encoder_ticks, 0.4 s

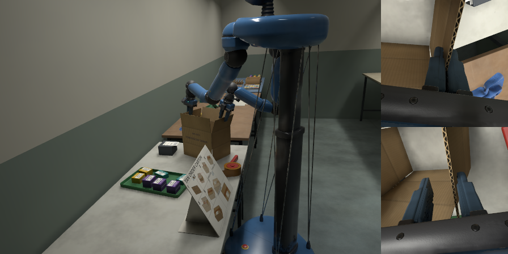R joints -42 -6 129 -14 -108 -53, 368 -23 303, 34 0 -94, -94 1 -34, 36. L joints -21 40 62 -3 -93 -70, 659 11 291, 16 0 -99, 99 -1 16, 7. Torso joints 831. Base. Camera -817 1428 850, 69 -66 -30, -71 -71 -7
1568,1983,3514,1889,823,1441,36,1813,2504,2753,2011,986,1250,7,831,0,0,2048

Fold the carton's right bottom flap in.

1625,2047,3467,1904,817,1389,36,1812,2503,2756,2009,985,1252,0,831,0,0,2048
